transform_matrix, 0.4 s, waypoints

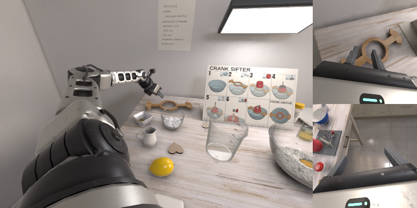R 432 -376 208, 65 -27 -71, -38 -93 0, 110. L 428 727 81, 66 21 -72, 30 -95 0, 40. Base. Head 63 29. Camera 81 81 417, 40 78 -48, 89 -45 0
right matrix: 0.656 -0.377 0.654 0.432 -0.266 -0.926 -0.266 -0.376 0.706 0.000 -0.708 0.208; gripper: 0.110
left matrix: 0.684 0.305 0.663 0.428 0.218 -0.952 0.213 0.727 0.696 -0.002 -0.718 0.081; gripper: 0.040
base: 0.000 0.000 0.000
head: 1.101 0.499

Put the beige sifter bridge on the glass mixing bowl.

left matrix: 0.685 0.313 0.658 0.460 0.230 -0.950 0.212 0.738 0.691 0.006 -0.723 0.017
